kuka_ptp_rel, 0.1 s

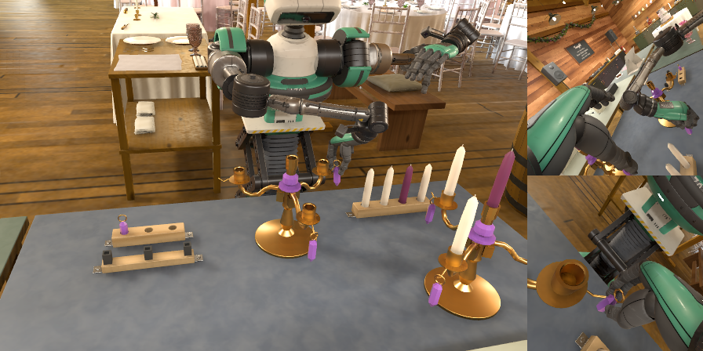R joints 96 0 -94 74 119 -105 -121, 376 68 138, 1 1 -100, -95 -31 -1, 9, tips 14 34 124, 24 59 126, 6 56 125, -10 43 56, -22 42 51. L joints 127 105 -89 124 141 -62 -40, 382 263 392, 25 -44 -86, -43 75 -50, 96, tips 15 12 123, 21 -106 124, 4 -106 125, -13 -107 122, -28 -104 102. Torso joints 207. Base. Camera 1386 -409 716, -85 21 -49, 22 97 4

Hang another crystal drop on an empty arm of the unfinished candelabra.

R: PTP_REL {A1 -0.26, A2 -0.31, A3 0.05, A4 -1.14, A5 0.52, A6 -0.32, A7 0.65}
R: GRIP(0.0)
L: PTP_REL {A1 0.00, A2 0.03, A3 -0.02, A4 -0.04, A5 0.03, A6 -0.03, A7 -0.06}
